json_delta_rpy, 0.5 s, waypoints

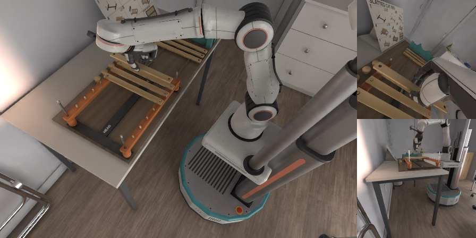R 579 159 958, 2 -7 -100, 16 -99 7, 22, tips 21 45 176, 33 88 178, 9 88 177, -14 60 80, -31 59 72. Base. Camera 60 635 1617, 27 -46 -84, -79 -61 8

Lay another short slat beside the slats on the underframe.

{"arm": {"position": {"x": -14.1, "y": 106.7, "z": -24.2}, "rotation": {"roll": 0.6, "pitch": 0.3, "yaw": 0.1}, "grip": 0.05, "thumb": {"thumb_x": 4.2, "thumb_y": 34.6, "thumb_z": -13.6}, "index": {"index_x": -2.6, "index_y": -17.9, "index_z": -6.7}, "middle": {"middle_x": -0.9, "middle_y": -14.8, "middle_z": -6.6}, "ring": {"ring_x": -0.2, "ring_y": 0.4, "ring_z": -0.1}, "little": {"little_x": 0.5, "little_y": 0.0, "little_z": -0.1}}, "base": {"forward": 0.0, "left": 0.1, "turn_left": 0.0}}
